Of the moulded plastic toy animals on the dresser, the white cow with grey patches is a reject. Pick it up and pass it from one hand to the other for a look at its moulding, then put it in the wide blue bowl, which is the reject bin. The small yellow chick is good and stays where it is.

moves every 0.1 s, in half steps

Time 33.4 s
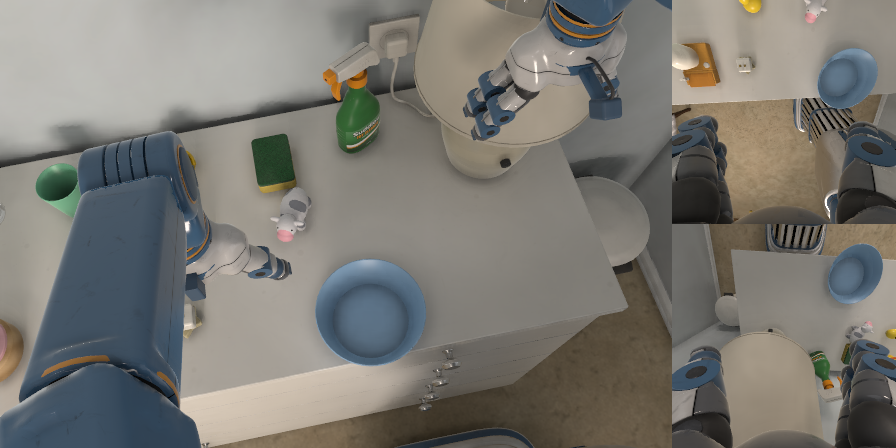C565 R544631350500600500402500481115t500428616i515570617m485570617e594577291 L453649307500600500598500519115t500572616i515429617m485429617e473566237

Li500501500m500501500
L503502510t500495500i500506500m500506500
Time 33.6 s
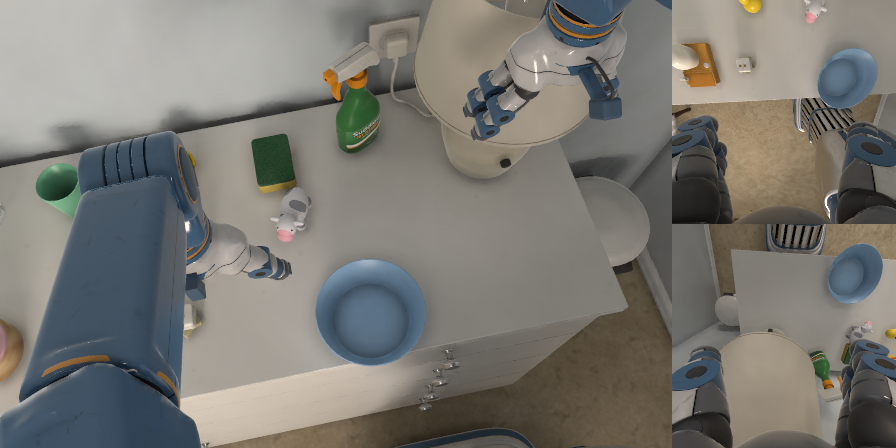C565 R544631350500600500402500481115t500428616i515570617m485570617e594577291 L453649307500600500598500519115t500572616i515430617m485430617e473566237

L507506527t500488500i500512500m500512500
L514514552500504500500t500488500i500512500m500512500
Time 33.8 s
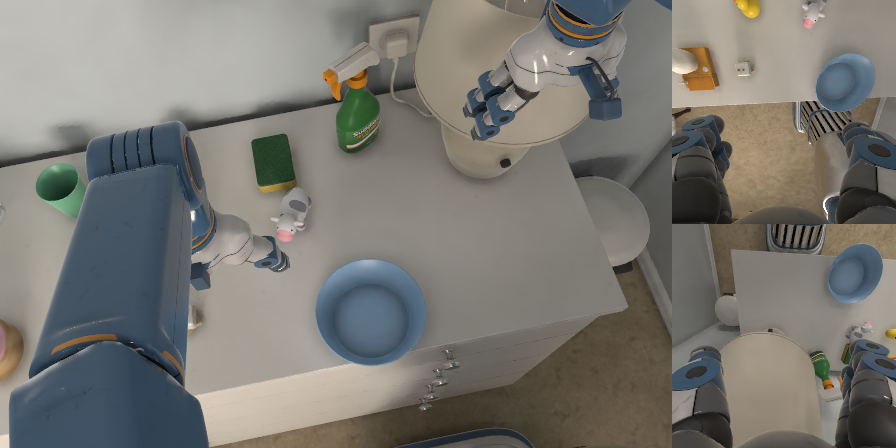C565 R544631350500600500402500481115t500428616i515570617m485570617e594577291 L454650311500600500598500519105t500565617i515437618m485437618e472567240

L520526577500508500500t500489499i500511499m500511499
L524534592500510500500t500490499i500511499m500511499
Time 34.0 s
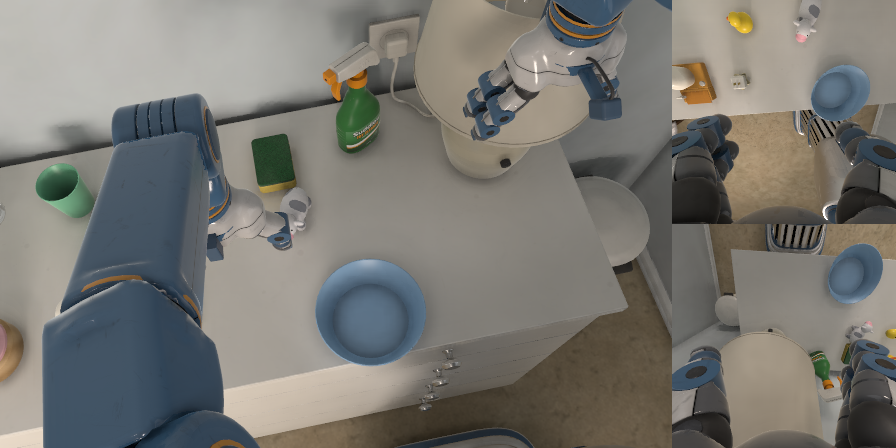C565 R544631350500600500402500481115t500428616i515570617m485570617e594577291 L457653321500600500599500515092t500559616i515444618m485444618e472570248

L523540595500514500500t500499500i500501500m500501500
L522548593501518502500t500491501i500507501m500507501
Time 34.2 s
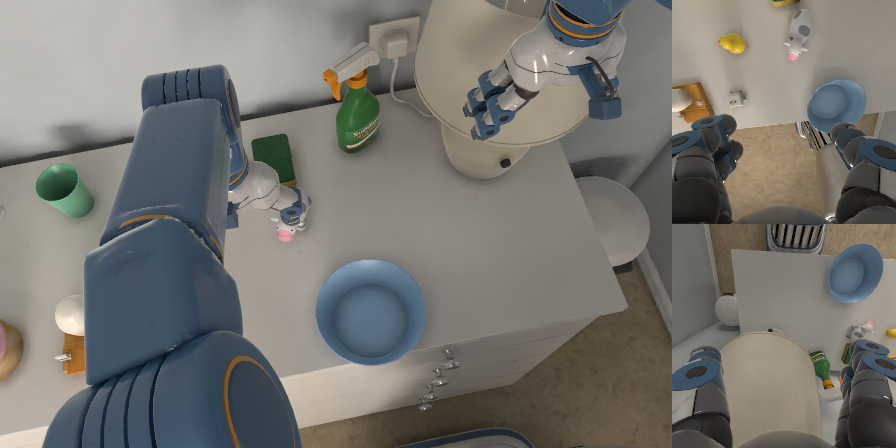C565 R544631350500600500402500481115t500428616i515570617m485570617e594577291 L459658332500600499600500509088t500556616i515446617m485446617e472575258

R500498497 L522552591503520500500t500496500i500504500m500504500
L522558586502520499500t500494500i500506500m500506500
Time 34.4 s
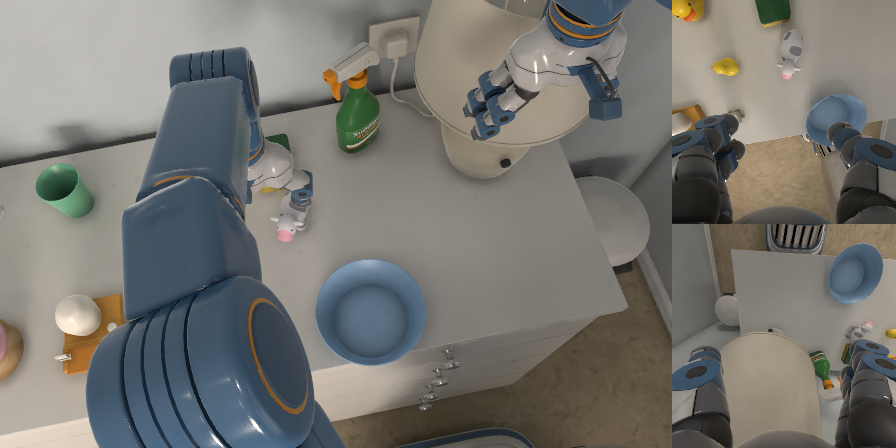C565 R544631350500600500402500481115t500428616i515570617m485570617e594577291 L462664342500600499600500502080t500552616i515449618m485449618e473581268

L521566582500520500500t500488499i500510499m500510499
L518576574501522502500t500499500i500501500m500501500
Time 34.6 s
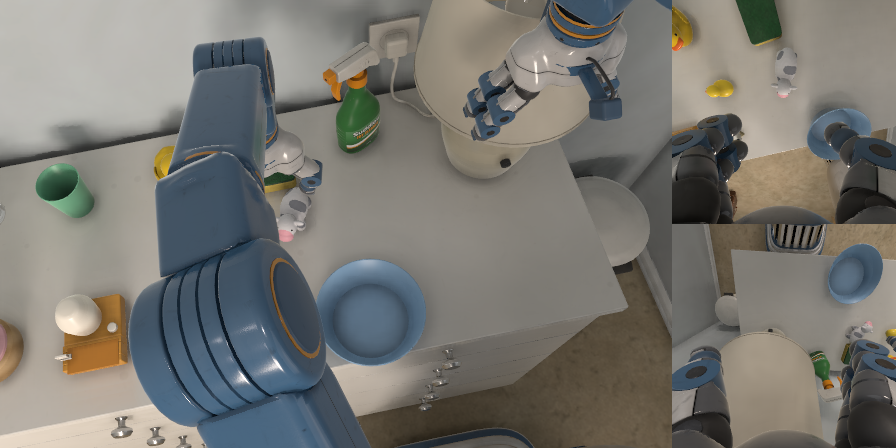C565 R544631350500600500402500481115t500428616i515570617m485570617e594577291 L464672351500600499600500494071t500548616i515453617m485453617e474589277

L516582565503522500500i500499500m500499500
L513586550503520500500i500496500m500496500
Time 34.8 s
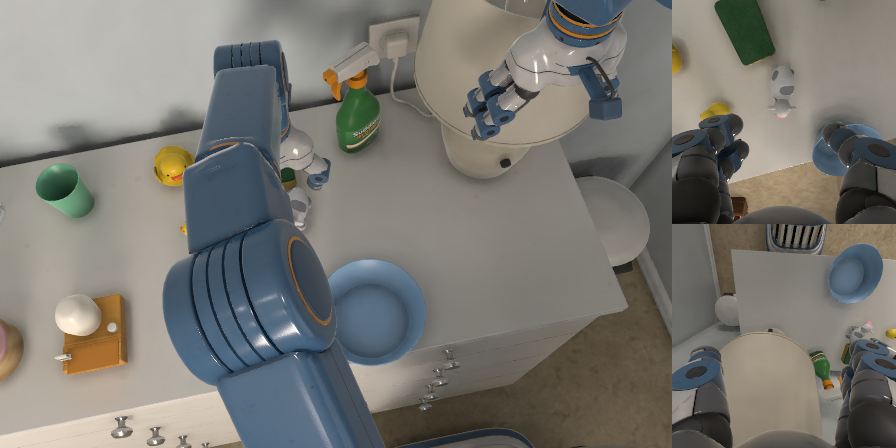C565 R544631350500600500402500481115t500428616i515570617m485570617e594577291 L466682357500600499599500486074t500549616i515452618m485452618e475598284

L509586536503518500500
L504572522503512500500
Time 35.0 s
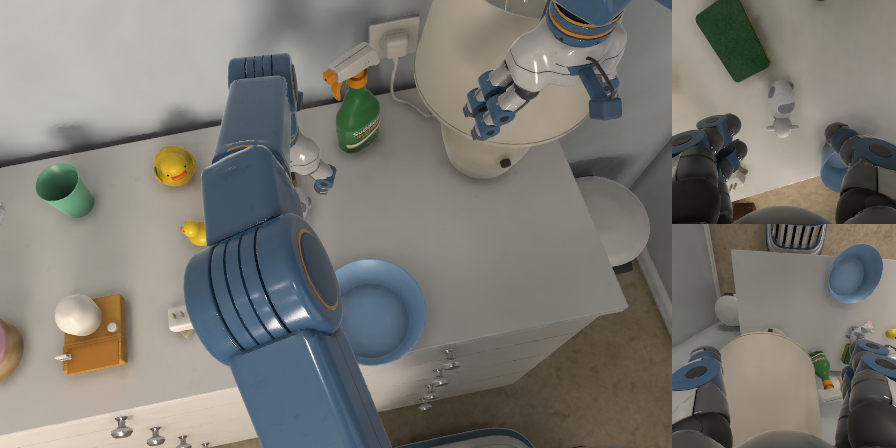C565 R544631350500600500402500481115t500428616i515570617m485570617e594577291 L467691361500600500598500479076t500550616i515451617m485451617e476606289

L500548510
L500524500
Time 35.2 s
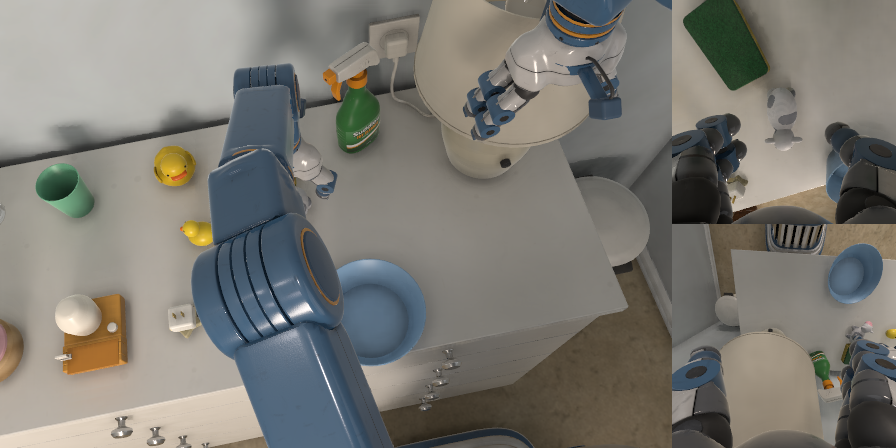C565 R544631350500600500402500481115t500428616i515570617m485570617e594577291 L467696362500600500598500479077t500550616i515451617m485451617e476610291

L500508497500500500500
hold
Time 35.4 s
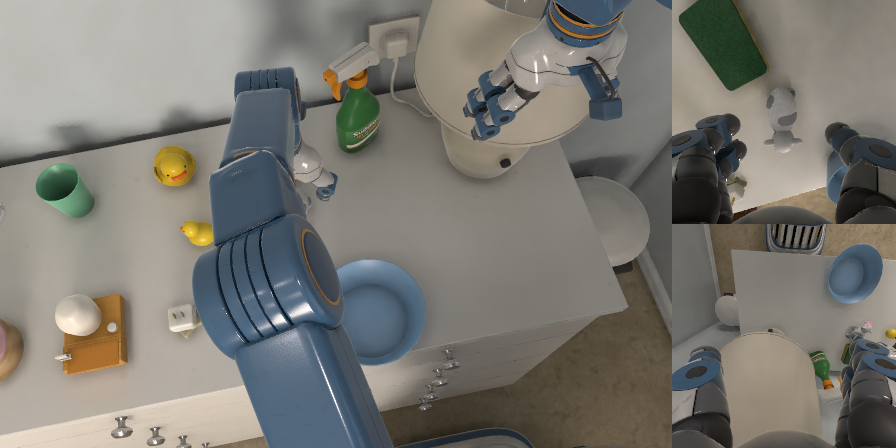C565 R544631350500600500402500481115t500428616i515570617m485570617e594577291 L467696361500600500598500479077t500550616i515451617m485451617e476610291

hold
L499510498t500498500i500503500m500503500
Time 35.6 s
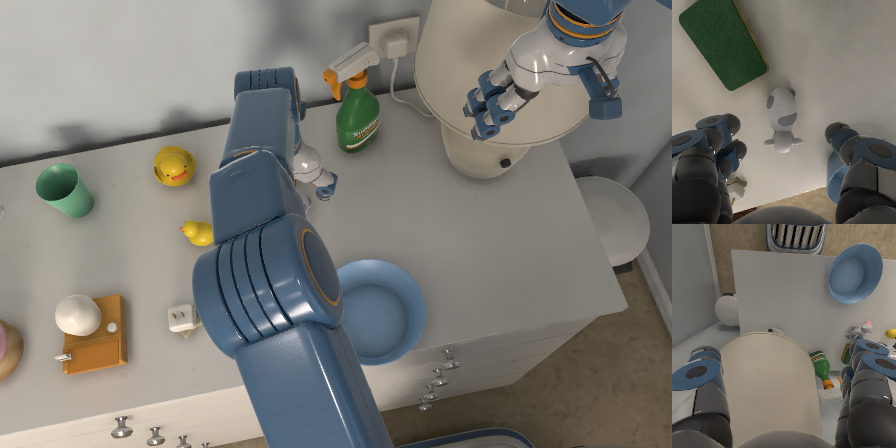C565 R544631350500600500402500481115t500428616i515570617m485570617e594577291 L467696362500600500598500479077t500550616i515451617m485451617e476610291

L499526498t500492500i500505500m500505500
L499544498t500491500
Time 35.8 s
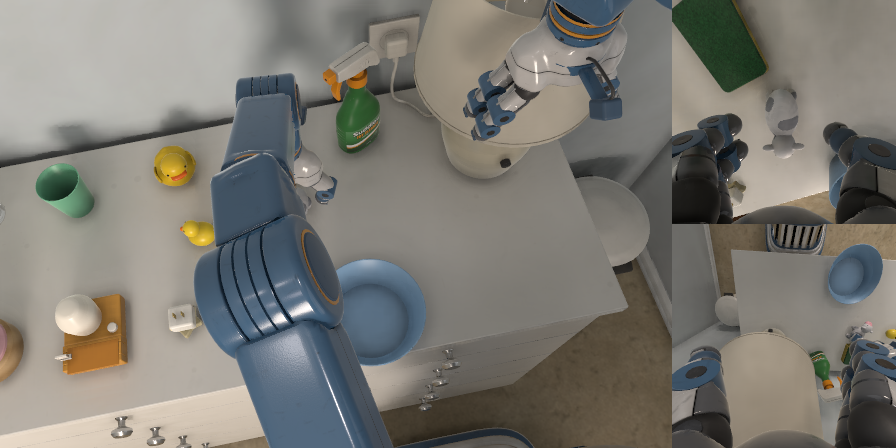C565 R544631350500600500402500481115t500428616i515570617m485570617e594577291 L467700361500600500598500479071t500547616i515453617m485453617e476612292

L500554500t500496499i500505500m500505500
L500552500t500496499i500505500m500505500
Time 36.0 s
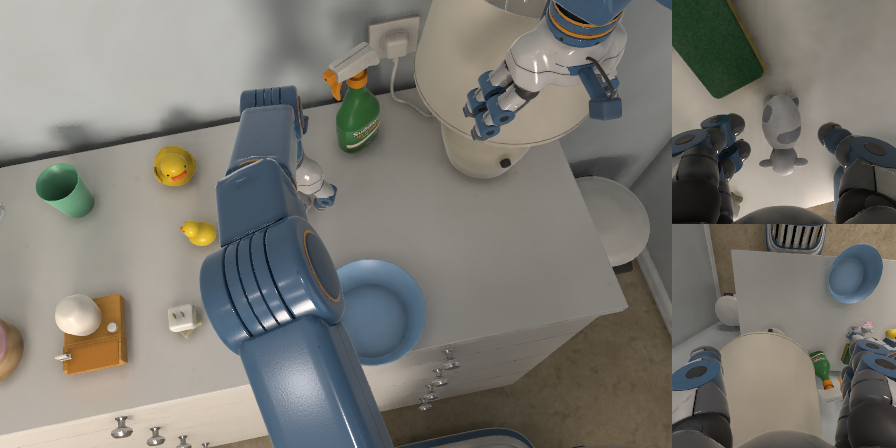C565 R544631350500600500402500481115t500428616i515570617m485570617e594577291 L467707361500600500598500479066t500544616i515455617m485455617e476615293

L499544498i500505500m500505500
L499530498i500501500m500501500
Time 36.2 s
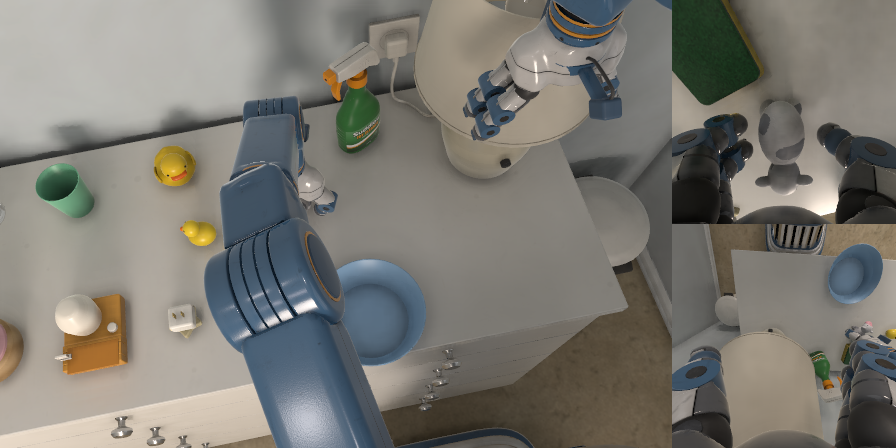C565 R544631350500600500402500481115t500428616i515570617m485570617e594577291 L466711361500600500598500479062t500542616i515458617m485458617e476619294

L500516500t500496500i500502500m500502500
L500506500t500499500i500501500m500501500
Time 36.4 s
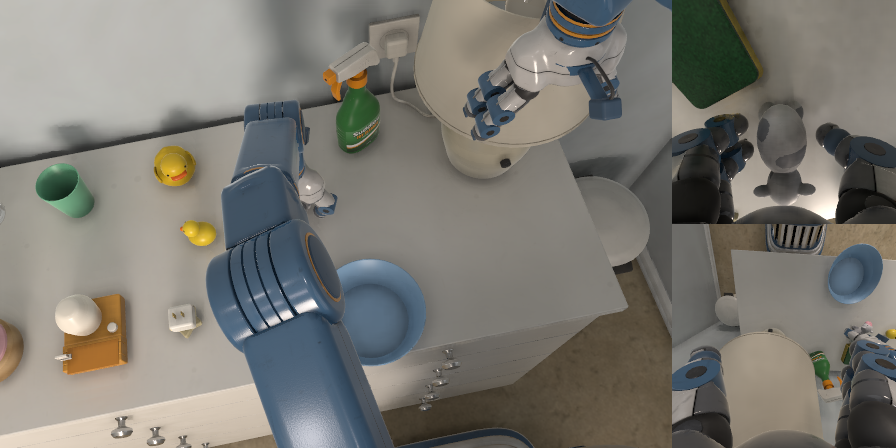C565 R544631350500600500402500481115t500428616i515570617m485570617e594577291 L466713361500600500598500479060t500541616i515458617m485458617e476620295

Lt500497500i500503500m500503500
Li500502500m500502500
Lt500493500i500507500m500507500
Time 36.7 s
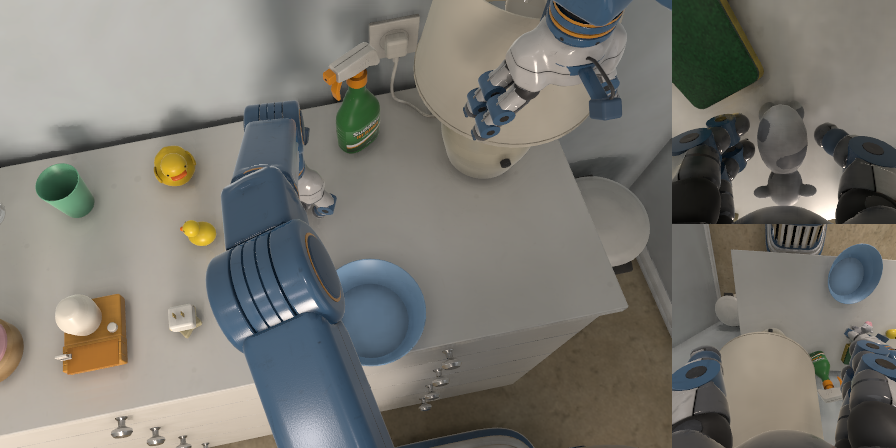C565 R544631350500600500402500481115t500428616i515570617m485570617e594577291 L466713361500600500598500479057t500540616i515460617m485460617e476620295

Lt500488500i500512500m500512500
Lt500489500i500512500m500512500
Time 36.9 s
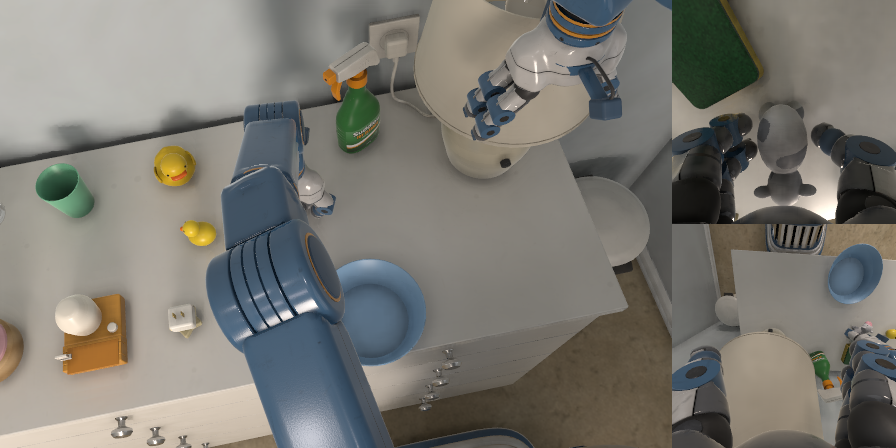C565 R544631350500600500402500481115t500428616i515570617m485570617e594577291 L466713361500600500598500479049t500535616i515464618m485464618e476620295

Lt500496500i500511500m500511500
Li500506500m500501500
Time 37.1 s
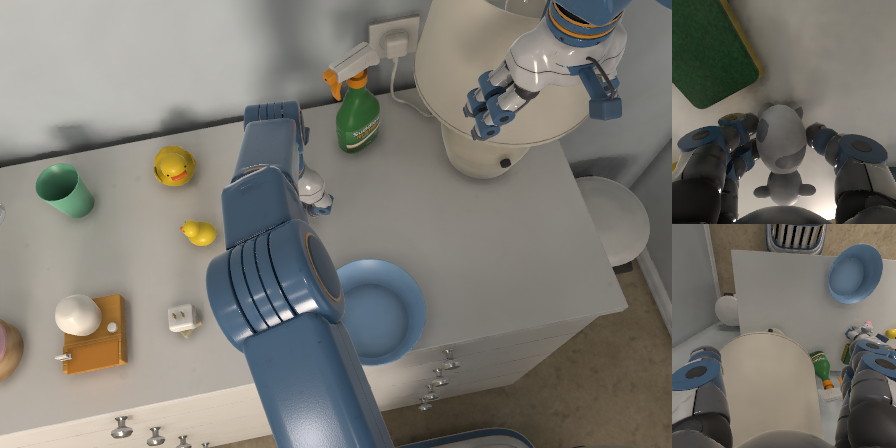C565 R544631350500600500402500481115t500428616i515570617m485570617e594577291 L466712361500600500598500479039t500531616i515469618m485468618e476620295

L502500499t500498499i500501499m500502499
Lt500494498i500501498m500502498
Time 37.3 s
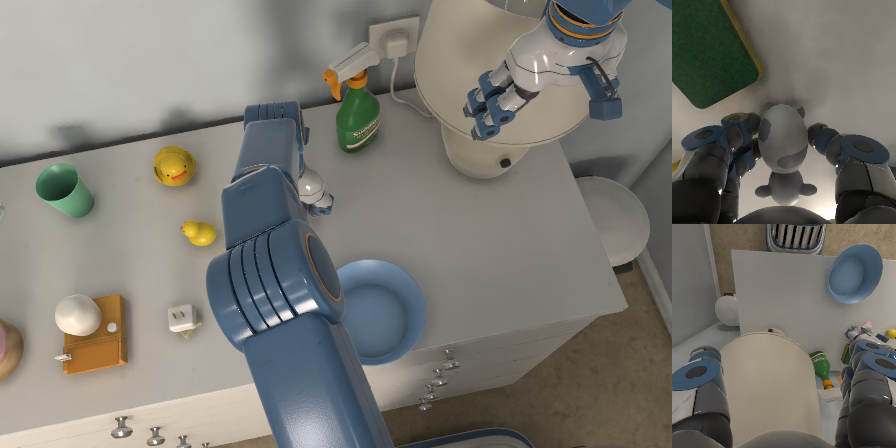C565 R544631350500600500402500481115t500428616i515570617m485570617e594577291 L466712361500600500598500479040t500532616i515471618m485469618e476620295

Lt500493498m500504498
Li500502499
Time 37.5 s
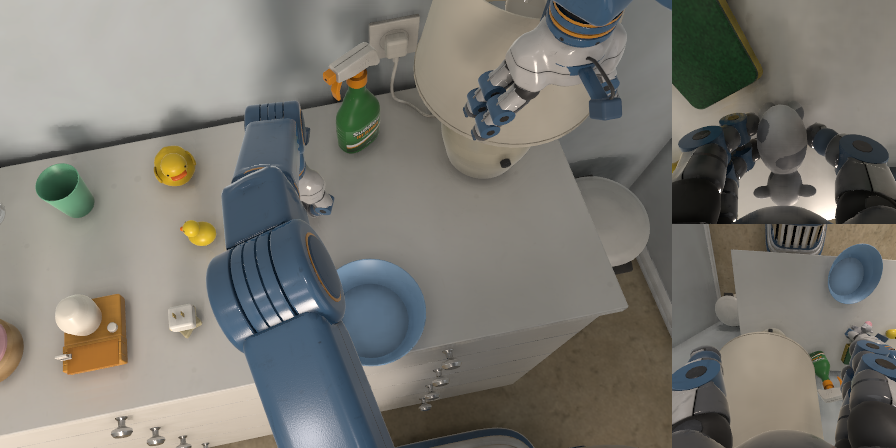C565 R544631350500600500402500481115t500428616i515570617m485570617e594577291 L467713361500600500598500479039t500531615i515470617m485468617e476620295

Lt500495499i500503499
hold
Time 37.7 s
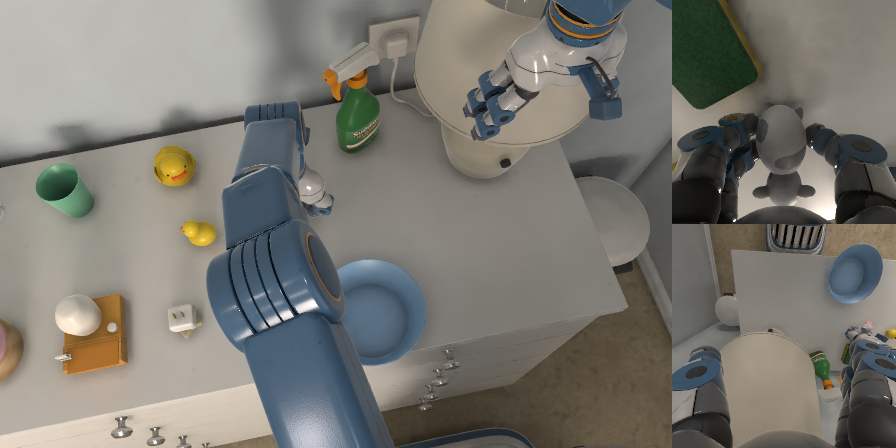C565 R544631350500600500402500481115t500428616i515570617m485570617e594577291 L467713361500600500598500479038t500530615i515469617m485468617e476620295

Lt500496499
R500502497 L500496500
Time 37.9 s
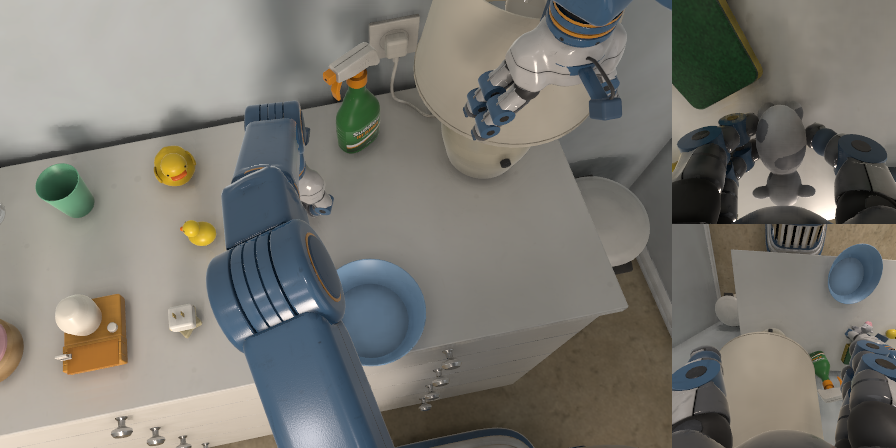C565 R544631350500600500402500481115t500428616i515570617m485570617e594577291 L467713361500600500598500479038t500530616i515469617m485468617e476620295

R497510490501500502500 L502484499t500497499
R495522479502498506500 L505468496498498497500m500504499e491486492
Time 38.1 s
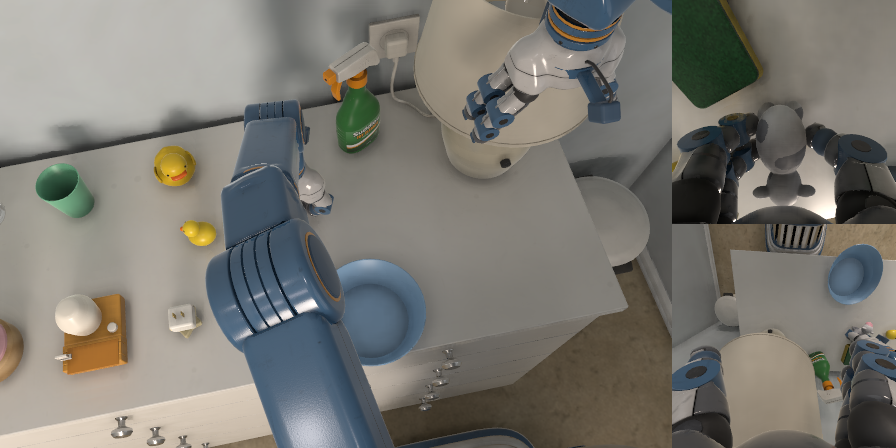C565 R543633349500600500402500481115t500428616i515570617m485570617e595576290 L467711361500600500598500479039t500530616i515469617m485468617e476619294

R495534469504496515500 L514458495493492488500i500503500
R497544465505494524500 L517454492488486477500i500502500
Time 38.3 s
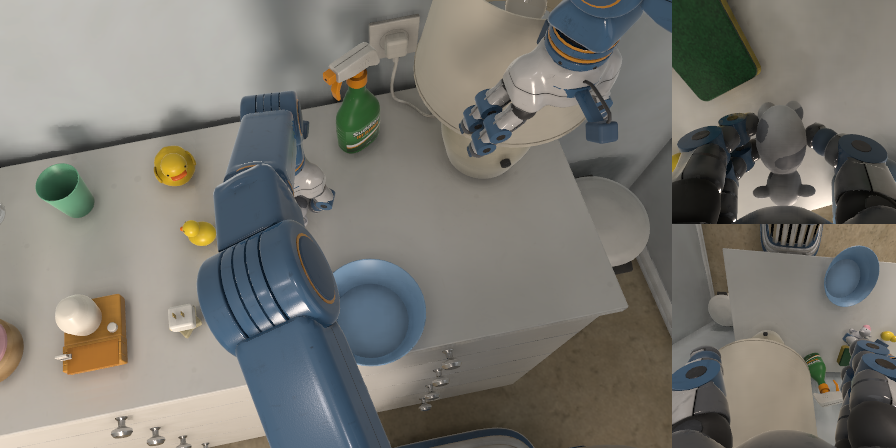C565 R543636346495600502402495479115t500428616i515570617m485570617e598575288 L468707361504600497598495481039t500530616i515470617m485468617e474618293

R500542473505492531500 L521458492484482472500
R501536482507492532500 L522470493484482472500
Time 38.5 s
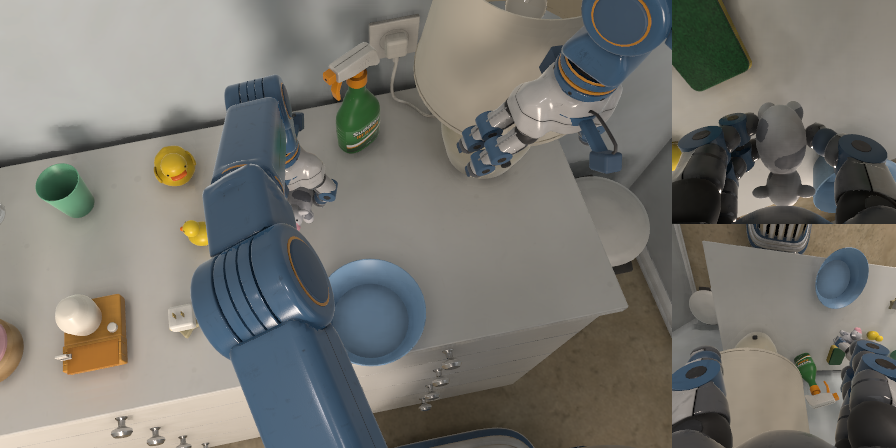C565 R542641343483599503404485476115t500428616i515570617m485570617e604573285 L470702360515599492598484489039t500530616i515469618m485468617e473620293

R502532486507492532500 L524476492484482472500
R503532488505490531500 L523478491484482472500t500497499
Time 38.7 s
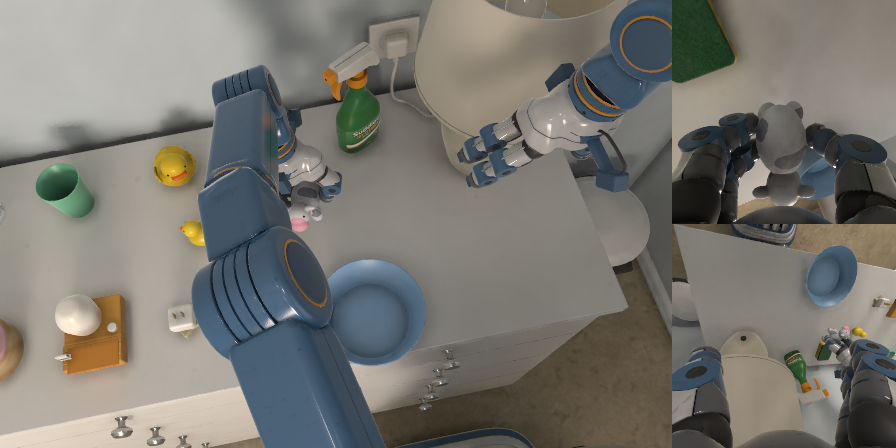C565 R543645341471596505408474473115t500428616i515570617m485570617e609573283 L473699359527596488596473497039t500530616i515469618m485468617e472623294

R503532490505490531500 L526480491484482472500
R504534492507492532500 L528482491484482472500
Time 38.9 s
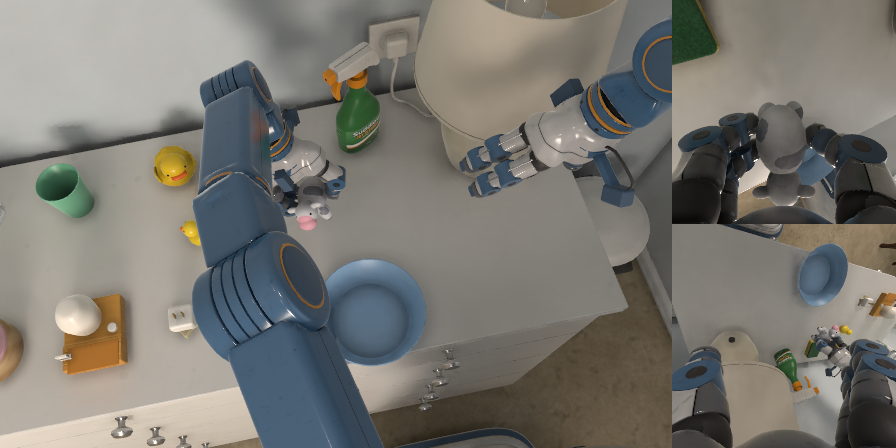C565 R543649340460591506412464468115t500428616i515570617m485570617e613573282 L476697359538591484593463505039t500530616i515469618m485468617e471627294

R505534494507492532500 L530482490484484472500
R505534494505492531500t500501500i500497500m500497500 L532482489483484470500
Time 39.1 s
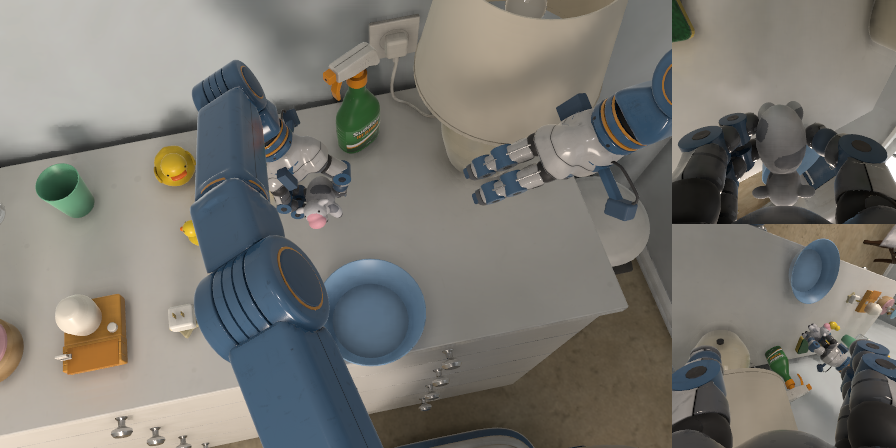C565 R543653339449586507419454465115t500428616i515570617m485570617e618575282 L479695358548586482588454514039t500530616i515469618m485468617e471630295

R506534495505492531500t500508500i500492500m500492500 L533484488481482472500
R506534498508492531500t500512500i500488500m500488500 L535484487484482472500
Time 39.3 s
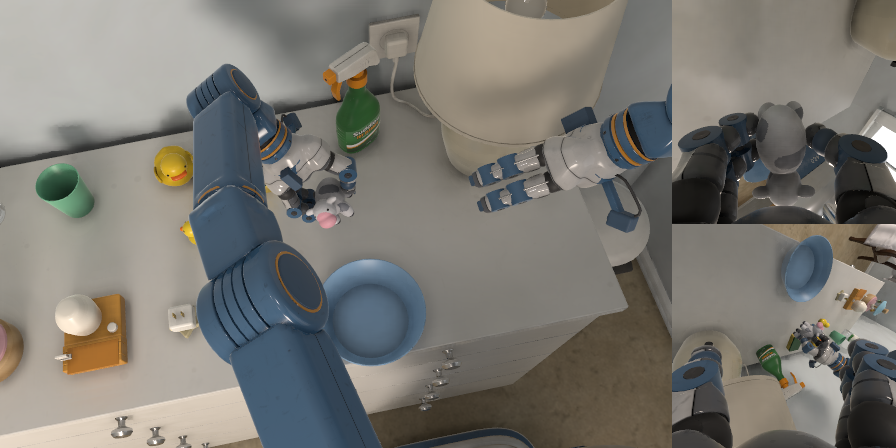C565 R544657339439579507426446461115t500430616i515567618m485567618e624579284 L483693356559578480581446523039t500530616i515469618m485468617e470633295

R507534500508492531500t500511500i500489500m500489500 L535484487484482472500
R506534498505492531500t500510499i500490499m500490499 L535484487484482472500
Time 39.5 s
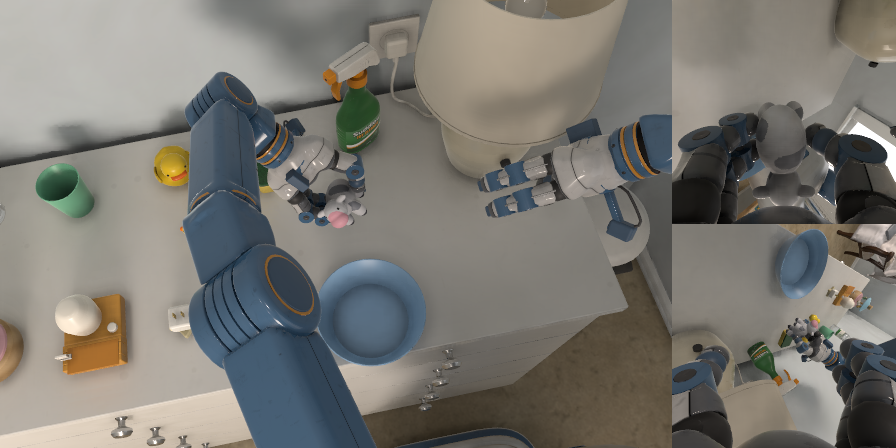C565 R545661339430571508434439457099t500438616i515560618m485560618e631585287 L486692355568570480572439532039t500530616i515469618m485468617e468633294

R506534501505490531500t500501500i500499500m500499500 L538488487484482472500
R505532504507490532500t500502500i500498500m500498500 L538488487484482472500
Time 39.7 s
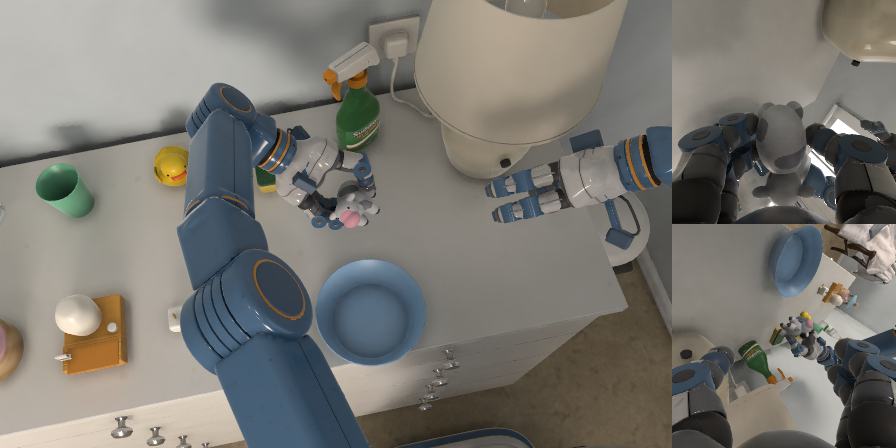C565 R545665339422562506443432453091t500442616i515556618m485556618e638595290 L491690354577561481563434541039t500530616i515469618m485468617e466633292

R505530504507492532500t500503500i500498500m500498500 L539488486484482472500
R505530504507492530500t500502500i500498500m500498500 L539488486484482472500
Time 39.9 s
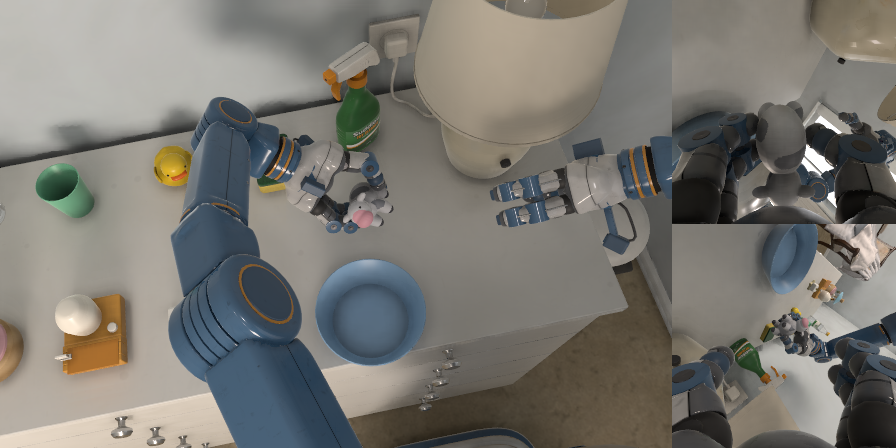C565 R546668339414551505453427450092t500442616i515556618m485556618e646607292 L495689352584551483553431549039t500530616i515469618m485468617e463633291

R502530503507492530500t500503500i500497500m500497500 L538490487484482472500
R502530503507492532500t500500499i500501500m500501500 L538492487484482472500
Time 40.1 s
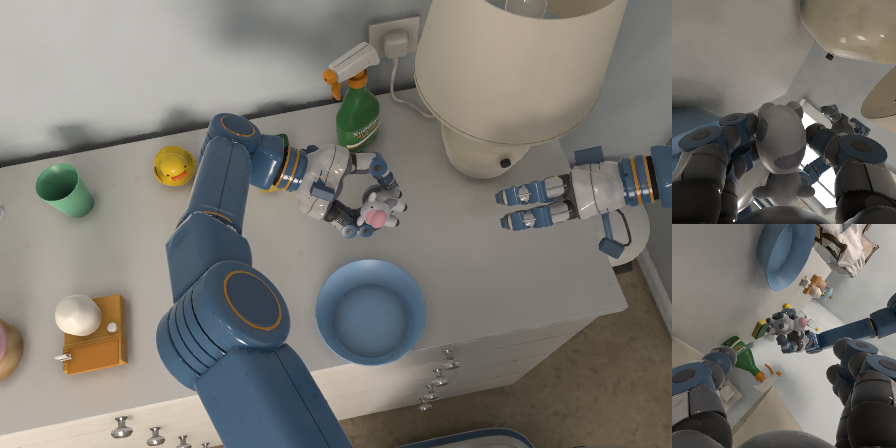C565 R546672340409541503464424446089t500443616i515555618m485555618e651619293 L499688351590541486541429557039t500530616i515469618m485468617e461633289

R502530506507492532500t500502500i500498500m500498500 L539492486484482472500
R502528506505492531500t500501500i500499500m500499500 L539492486484484472500
